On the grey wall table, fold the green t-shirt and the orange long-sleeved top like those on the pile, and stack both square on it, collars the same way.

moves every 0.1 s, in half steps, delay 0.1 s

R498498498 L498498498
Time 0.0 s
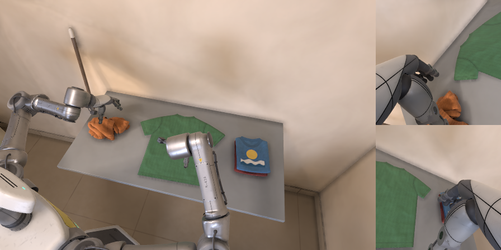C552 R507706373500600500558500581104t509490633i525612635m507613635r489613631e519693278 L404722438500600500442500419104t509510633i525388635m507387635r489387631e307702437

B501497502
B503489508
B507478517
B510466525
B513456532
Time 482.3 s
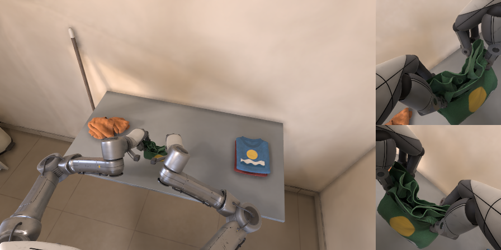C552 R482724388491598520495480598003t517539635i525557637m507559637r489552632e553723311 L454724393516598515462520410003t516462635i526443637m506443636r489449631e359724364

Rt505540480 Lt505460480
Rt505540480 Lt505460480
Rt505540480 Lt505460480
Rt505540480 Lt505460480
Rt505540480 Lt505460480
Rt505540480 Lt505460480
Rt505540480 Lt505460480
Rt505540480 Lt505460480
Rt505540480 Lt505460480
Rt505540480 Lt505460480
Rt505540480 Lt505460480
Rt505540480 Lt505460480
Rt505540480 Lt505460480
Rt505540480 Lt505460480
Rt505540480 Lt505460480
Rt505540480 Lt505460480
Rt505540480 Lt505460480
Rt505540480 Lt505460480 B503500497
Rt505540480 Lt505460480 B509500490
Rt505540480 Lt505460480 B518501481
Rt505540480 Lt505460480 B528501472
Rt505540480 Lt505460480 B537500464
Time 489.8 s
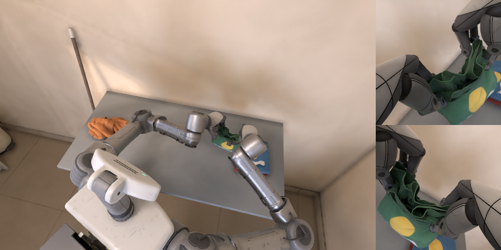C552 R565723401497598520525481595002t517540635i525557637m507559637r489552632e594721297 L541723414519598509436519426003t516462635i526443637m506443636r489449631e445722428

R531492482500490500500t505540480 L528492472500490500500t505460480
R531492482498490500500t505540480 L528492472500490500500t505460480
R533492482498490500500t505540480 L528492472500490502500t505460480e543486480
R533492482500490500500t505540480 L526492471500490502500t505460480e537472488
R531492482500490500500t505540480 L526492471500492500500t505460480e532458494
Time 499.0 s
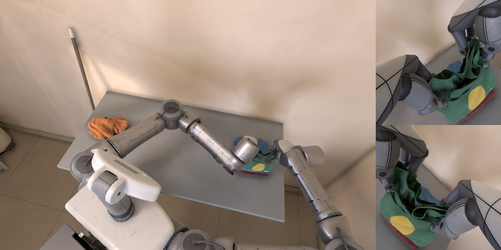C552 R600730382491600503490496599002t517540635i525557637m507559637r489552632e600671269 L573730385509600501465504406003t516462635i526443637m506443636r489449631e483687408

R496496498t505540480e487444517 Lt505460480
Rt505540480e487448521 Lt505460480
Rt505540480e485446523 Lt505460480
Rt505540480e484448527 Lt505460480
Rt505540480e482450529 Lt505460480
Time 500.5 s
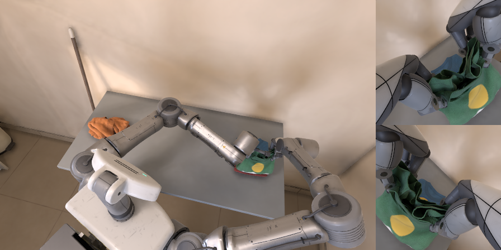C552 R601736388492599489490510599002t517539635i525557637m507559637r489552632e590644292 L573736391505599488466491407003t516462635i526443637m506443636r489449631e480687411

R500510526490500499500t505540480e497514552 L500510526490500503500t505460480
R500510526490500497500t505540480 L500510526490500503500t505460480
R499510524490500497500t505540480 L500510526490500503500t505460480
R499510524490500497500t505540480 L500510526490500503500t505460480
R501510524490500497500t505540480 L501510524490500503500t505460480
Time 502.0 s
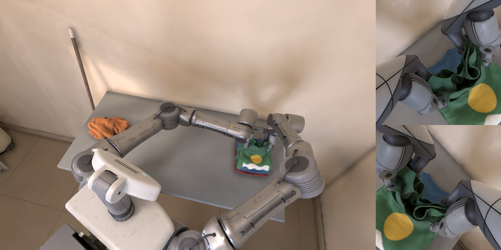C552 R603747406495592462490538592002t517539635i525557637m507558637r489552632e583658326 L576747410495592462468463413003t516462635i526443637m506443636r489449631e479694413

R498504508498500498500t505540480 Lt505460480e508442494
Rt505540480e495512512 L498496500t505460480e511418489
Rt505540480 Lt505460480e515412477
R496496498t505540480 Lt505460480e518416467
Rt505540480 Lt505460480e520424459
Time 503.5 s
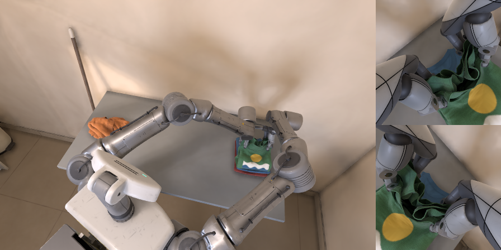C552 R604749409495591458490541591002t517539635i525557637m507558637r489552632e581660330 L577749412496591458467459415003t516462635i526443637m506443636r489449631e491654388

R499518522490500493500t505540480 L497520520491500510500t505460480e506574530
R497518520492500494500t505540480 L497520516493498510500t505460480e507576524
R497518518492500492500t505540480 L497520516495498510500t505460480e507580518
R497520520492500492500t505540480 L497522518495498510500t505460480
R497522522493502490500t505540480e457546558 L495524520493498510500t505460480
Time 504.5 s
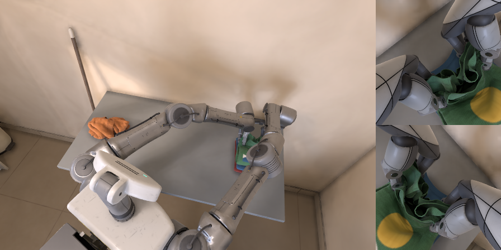C552 R604758417493585448489551586002t517539635i525557637m507558637r489552632e569681349 L578759422495586449467450420003t516462635i526443637m506443636r489449631e490677398

R496498502t505540480 Lt505460480
Rt505540480 Lt505460480
R496500504499500488500t505540480 Lt505460480
Rt505540480 Lt505460480
Rt505540480 Lt505460480
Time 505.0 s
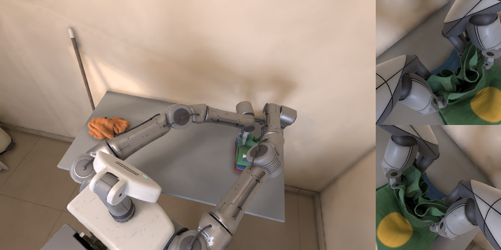C552 R605758417493586449489550586002t517539635i525557637m507558637r489552632e569681349 L578759422495586449468450420003t516462635i526443637m506443636r489449631e490677398

Rt505540480 Lt505460480
Rt505540480 Lt505460480
Rt505540480 Lt505460480
Rt505540480 Lt505460480
Rt505540480 Lt505460480
Rt505540480 Lt505460480
Rt505540480 Lt505460480
Rt505540480 Lt505460480
Rt505540480 Lt505460480
Rt505540480 Lt505460480
Rt505540480 Lt505460480
Rt505540480 Lt505460480
Rt505540480 Lt505460480
Rt505540480 Lt505460480
Rt505540480 Lt505460480
Rt505540480 Lt505460480
Rt505540480 Lt505460480
Rt505540480 Lt505460480
Rt505540480 Lt505460480
Rt505540480 Lt505460480
Rt505540480 Lt505460480
Rt505540480 Lt505460480
Rt505540480 Lt505460480
Rt505540480 Lt505460480
Rt505540480 Lt505460480
Rt505540480 Lt505460480
Rt505540480 Lt505460480
Rt505540480 Lt505460480
Rt505540480 Lt505460480
R496500502500504492500t505540480 L490498493502496506500t505460480
R498500502502508498500t505540480 L488498495502492502500t505460480
R500498500502510502500t505540480 L488498497502490498500t505460480
R500500498504510506500t505540480 L488500499502490494500t505460480
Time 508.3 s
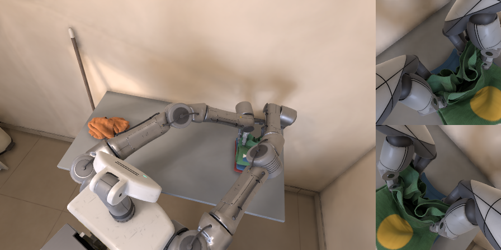C552 R605758418490586450492549587002t517539635i525557637m507558637r489552632e568683350 L578758422497586449470450418003t516462635i526443637m506443636r489449631e489674399

R498500498506508506500t505540480 L490502499500490492500t505460480
R498500496505508510500t505540481 L492500500501492488500t505460481
R498498496506506508500t504531486i496482492m499489494r500502500e489540511 L492500500503494490500t504468487i495518492m500509495r500497500
R492502498506504504500t502517495i498492497m499494497r500504500 L494498504504496494500t502483495i497507497m500504498r500495500
R492498498506502500500t500503498i501506500m500502498r500508500 L498500504506498496500t500497499i499495500m500497499r500492500e500510506
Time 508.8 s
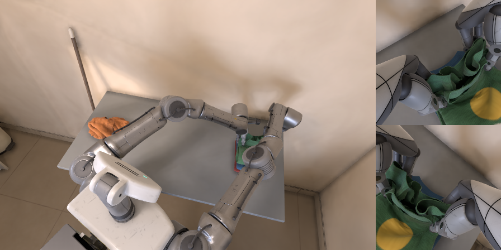C552 R605759419480587454494546589003t517539635i524557637m507558637r489552632e567689352 L577759422507586450472454416003t516462635i526443637m506443636r489448631e486668401

R492498498508502500500t501505499i502499498m500499498r500505500e519496483 L498500502506498498500t501495499i500500498m500500499r500495500
R494496500508502500500t500502499i501501498m500502499r500506500e515502487 L496498506506498496500t500498499i500498498m500497499r500494500e500510508
R494496502508502500500t500502499i501498497m500500499r500503500 L496498506506498496500t501497499i500503497m500500499r500498500e495506510
R494496502508502502500t500499499i501502498m500504499r500505500 L498496506508498496500t500500499i499499498m500497499r500495500
R494502502508502502500t500501499i500500499m500501499r500502500 L496502504508498496500t500499499i499501498m500499499r500498500e500514508
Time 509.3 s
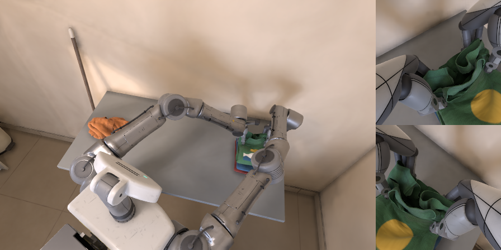C552 R605758420479589460495540591007t517539635i525562635m506562636r489561632e572685346 L578759424511589455473459413008t517461635i526437636m506438636r489439631e484667403

R496498502508502500500t500498499i499503499m500504499r500504500 L500498506508500496500t500502499i499497499m500495499r500495500
R494496504510500499500t500498499i499503499m500504499r500503500 L498498508508500496500i499499499m500497499r500497500
R494496504510500499500t499494499i499507499m500508499r500506500 L498496506508500496500t499505499i499495499m500495500r500494500e500510504
R494496502510500499500i500505501m500503501r500504500 L498496506510500497500i500496500m500498501r500496500
R494496504510500499500t499492500i500506501m500504501r500506500 L498500506510500499500t499508499i500493500m500495501r500494500e500514504
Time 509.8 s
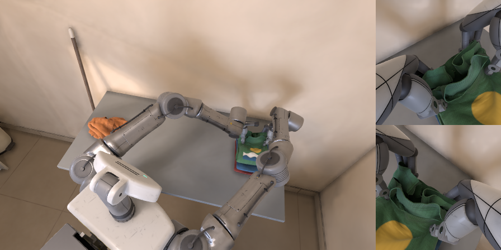C552 R605759422478592467496532594019t516534633i525568634m506569634r489567632e576683342 L578759426513592463472467410017t516466634i524432634m506432635r489433631e483666403

R496496506510500499500m500503501r500506500 L498498506510500499500t499505500i501496501
R496498506510500499500t499493501i500506501m500507500r500508500 L498498506508500496500t499506501i500495501m500494500r500494500e497516510
R496498506510500501500t500498501i500502501m500503500r500503500 L498498506508502496500t499503501
R496496506510500501500t499496501i500504501m500505500r500505500 L498500508508500496500t499505501i500495501m500494500r500494500e500516506
R498496506510500499500t500499500i500501500m500501500r500502500 L498498508510500499500t500501500i500498501m500498500r500498500e502516504
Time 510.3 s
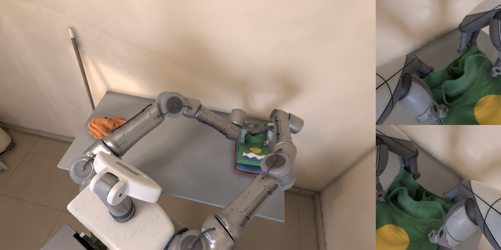C552 R605759425478594476495524597033t515526634i525575636m506575635r489576632e579682339 L579760429515594470471476407032t515474634i524425635m506426635r489425631e482666405

R496496506512500499500t499496500i500505500m500505500r500505500 L497498510510500499500t499504500i500496500m500495500r500496500e498516506
R495496510512500499500t500500499i500501500m500501500r500500499 L497496512512500497500t500501500i501500500m500499500r500499500e502516506
R497496512512500497500t500497500i500503500m500503500r500503500 L497496512512500497500t499504500i500496500m500496500r500496500e502514504
R497496512512500497500t500499500i500501500m500501500r500501500 L499496512512500499500t500501500i500499500m500499500r500499500e502520504
R497494512512498499500t499495500i500504500m500504500r500505500 L499496514512500499500t499504500i500496500m500496500r500496500e502520504
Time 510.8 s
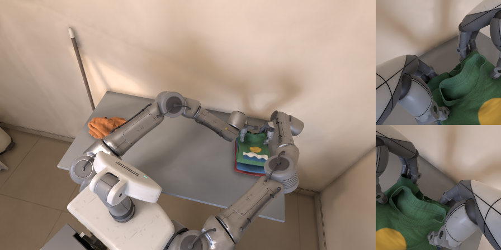C552 R606759429479597485496514599040t514523634i525579636m507579635r489580631e581681336 L579759432516597480471486405041t514478634i525421636m507421635r489420631e482668406

R497496512512498499500t500499500i500501500m500501500r500501500 L499496514512500499500t500501500i500499500m500499500r500499500e502520504
R497496512512500497500t499496500i500504500m500504500r500504500 L499496514512500499500t499504500i500496500m500496500r500496500e502520504
R495496512512500497500t499494500i500506500m500506500r500506500 L497498512512500499500t499506500i500494500m500494500r500494500e502520504
R498494506508500498500t498489500i500509500m500509500r500509500 L498498506t499509500i500491500m500491500r500490500
Rt498490499i500507500m500507500r500507500 Li500493500
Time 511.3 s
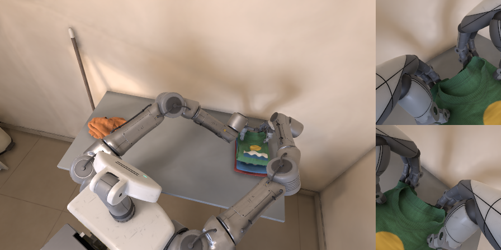C552 R606759432481598495495504600051t513517634i525584636m507584635r489584631e582681335 L580759436517598490471495404050t513483634i525416635m507416636r489416631e481670407

R496496498t499494500 Lr500496500
Rt500499500
Rt500502500
hold
R494496498 L494496500
R492496496t500501500
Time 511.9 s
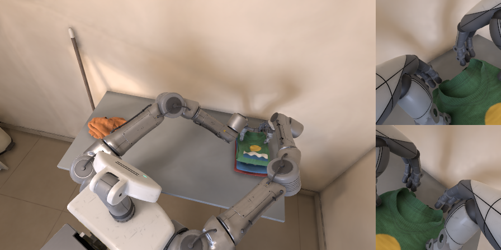C552 R606758433481598496495503600065t512510634i525591636m507591635r489591631e582681334 L580759436517598491471496404063t512489634i525409635m507409635r489409631e481670407

hold
L496498500
hold
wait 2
R496482500504500500500 L496482500504500498500
R498466500508500500500 L494468500508500496500
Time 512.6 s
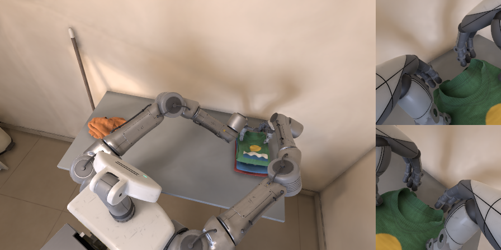C552 R606758432481598496495503600064t512510634i525591636m507591635r489591631e583681334 L580759436517598491471496404064t512489634i525409635m507409635r489409631e481670407

R498456498510500501500 L492458500510500497500
R500458494508502498500 L492460500508500496500
R503462490504506498500 L486460495504502500500
R507462482498510498500e501468490 L479464487500506504500e488472499
R505462478496510498500e496462492 L475462485498506504500e486466499
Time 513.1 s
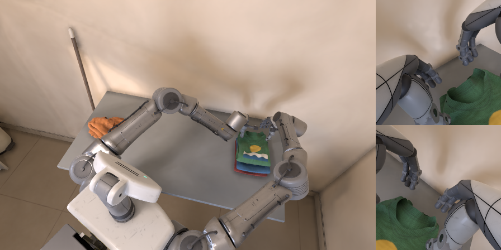C552 R607749432481598502498497600064t512510634i525591636m507591635r489591631e585673328 L578749436518598497470503405064t512489634i525409635m507409635r489409631e478660407

R507458476496510496500 L473462482496504504500
R507460476494512496500 L473460480496504506500
R509460477494512496500 L473462482496506506500
R507462476494512496500 L475462483496506506500
R505462476494512498500 L475462483496504506500
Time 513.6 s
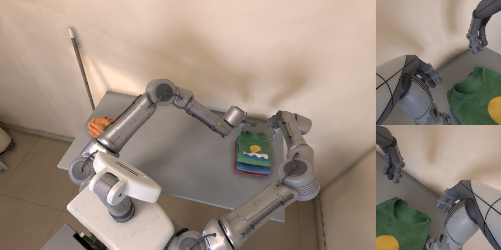C552 R610740426484599500507501600064t512510634i525591636m507591635r489591631e585663324 L572740432514599494466499406064t512489634i525409635m507409635r489409631e473652408

R500464474494512498500 L473464478496504506500
R494468470492514498500 L472468472494506506500
R490468467492514498500e493466484 L472470470494506506500e486476495
R488468467492514500500 L472470470494506506500
R490470467492514500500 L474470470494506508500
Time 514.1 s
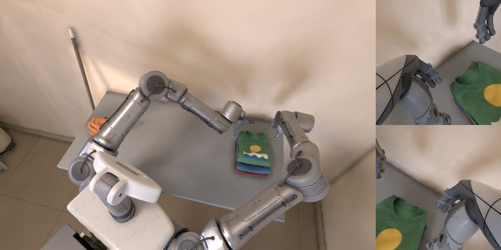C552 R610731418486599496521507598064t512510634i525591636m507591635r489591631e583649317 L565731425509599488461492408064t512489634i525409635m507409635r489409631e466642407

R490470467490514499500e493472488 L474470470494506508500
R490470469490512499500e495478484 L472470470494506506500
R490470467492512500500e495478484 L472470470496506506500
R490470465492514500500e495480482 L472470470494506506500
R490470469492514498500e499486482 L476470473494506506500
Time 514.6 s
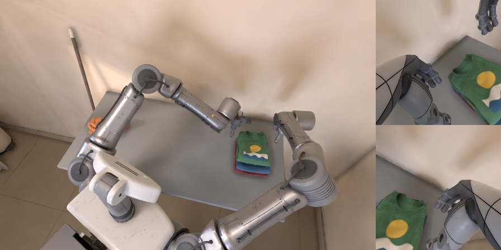C552 R609723410485598491533514594064t512510634i525591636m507591635r489591631e581640310 L559724417502599483457486411064t512489634i525409635m507409635r489409631e461635407

R491480481494508498500 L483480483
R494492494
hold
hold
hold
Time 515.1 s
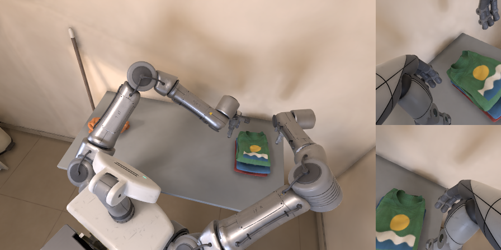C552 R608720406485598488537517591064t512510634i525591636m507591635r489591631e581639308 L556721414500598481455483412064t512489634i525409635m507409635r489409631e459634406

hold
R492512492502492500500t500501500r500498500 L502512492502500498500r500503500
R491528489506484500500t500507500i500497500m500498500r500495500 L511530487506498496500t500493500i500504500m500502500r500505500
R493538488508482498500t500502500i500499500m500499500r500499500 L517538483506496496500t500499500i500501500r500501500
R493538486508482498500t501504500i500496500m500495500r500497500 L517538483506496496500t501496500i500504500m500505500r500503500
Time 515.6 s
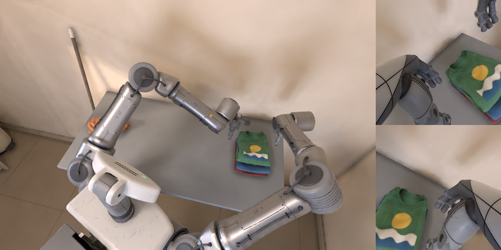C552 R607724405486598489531514594060t513514634i525589636m507590635r489588631e584642305 L558725412502599483456486412060t512487634i525411635m507410636r489412631e463636405

R489534487508480498500t501504500i500495500m500495500r500496500 L515536483506496494500t501496500i500505500m500505500r500504500e535520486
R489534487508480500500m500495500r500495500 L513536483506496494500t501496500m500505500r500505500e535520484
R489534487508482500500t501504500i500495500m500495500r500495500 L515536483506496494500t501496500i500505500m500505500r500505500
R491536485508482500500t501504500i500494500m500495500r500495500 L515538485506496496500t501496500i500505500m500505500r500505500
R491536487508482498500m500495500r500495500 L515536485506496496500t501496500i500505500m500505500r500505500
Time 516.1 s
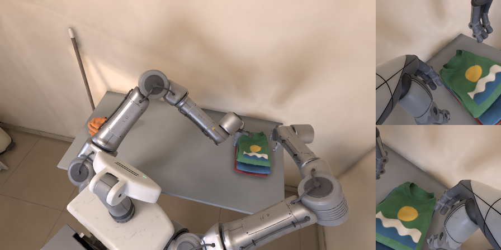C552 R606734402489599494514507599048t513519634i525583636m507583635r489583631e589649300 L563735408506599489459492409048t513482634i525417636m507417636r489417631e471640401

R489536487508482498500t501503500i500494500m500495500r500495500 L515534483506496494500t501496500i500505500m500505500r500505500
R487536487508484498500t501503500i500495500m500495500r500495500e516532493 L515536483508496496500t501496500i500505500m500505500r500505500
R487538485506486498500t501503500i500494500m500495500r500495500e514532495 L515538483508496498500t501495500i500505500m500505500r500505500
R487536485506488498500t501504500m500495500r500495500e514532495 L515538483506496498500i500505500m500505500r500504500
R487536487506488500500t501505500i500495500m500495500r500495500e514536493 L513538483506494498500t501495500i500505500m500505500r500505500e533542490
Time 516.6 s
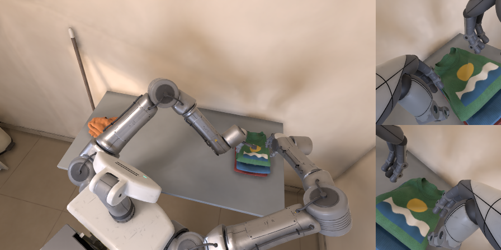C552 R604744399490600499500501600036t514523634i525575636m507576635r489576631e592654297 L568744405508600495461498408035t514476634i525425636m506424636r489424631e478646398

R487536487506486498500i500496500m500495500r500496500e514536493 L513536483506494498500t501495500i500505500m500504500r500504500
R487540487506488498500t501504500i500496500m500496500r500496500e514538495 L513538483506496498500t501495500i500504500m500504500r500504500
R490540491t501503501m500497500e510534503 L509540488504498498500t501495500e522550503
R494540496502498500500t501504501e507530510 L500540494t500494498i500504499m500503499r500504500e509558523
R494526500t501504500 L496526502t501487496i499508497m500505498r500507500e503542520
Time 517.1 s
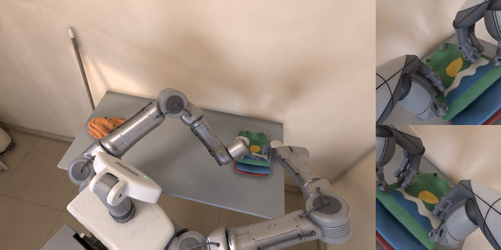C552 R602754396491600503490496599024t515529634i525569636m506569635r489569631e595661295 L572755401509600500465503406022t515469634i525431636m506431636r489430631e485655396

Rt500505499i499495499m500497500r500497500 Lt501485495i499510497m500505498
R496498498t501509497i499492498m500495499r500493500 Lt500491498i499506499
Rt500506498m500497499r500492500 Lt499497500i500502500m500501500
Rt500502500i500497500 Lt499502501r500502500
Rt499498501i500501501 Lt499503502i500499501m500500501r500502500
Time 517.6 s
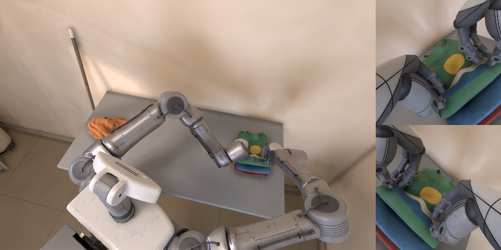C552 R602758396491600503490496599010t517537633i524562634m506565635r489563632e596663296 L572758401509600500465503406002t518456631i524440634m506436634r489437631e485660398

R496498502t499497501m500500501 Lt499504502r500503500
R498498502r500498500 L498500500t499505502i500498501
Ri501500500 Lt499503501i501500501m500501501r500502500
Rm500499500r500498500 L498498500r500502500
R496498500 Lt499502500
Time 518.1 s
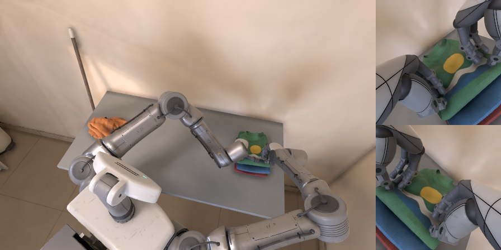C552 R602758397491600503490496599012t516535634i525562635m506564635r489559632e596664296 L572758401509600500465503406008t517462633i525439635m506437635r489441631e485660398

Lt500501501m500501500r500502500
Lm500501500
R496500500 L496500500
Rt500499500 L498502500m500501500r500501500
R496502500 L498502500i500501500m500502500r500501500
R496502500 L498502498
R496502498 L496502498r500501500
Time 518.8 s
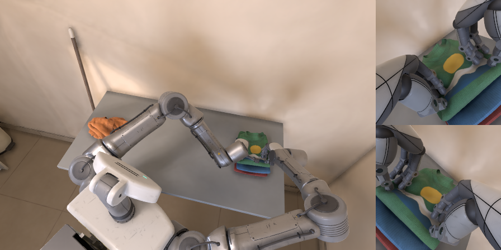C552 R602758397491600503490496599013t516534634i525562635m506564635r489558631e596664296 L572759401509600500465503406007t516462634i525439635m506438635r489444631e485660398

Lt500499500r500501500
R496500498
R496500500 L498500500
Li500501500m500501500r500501500
R496500500
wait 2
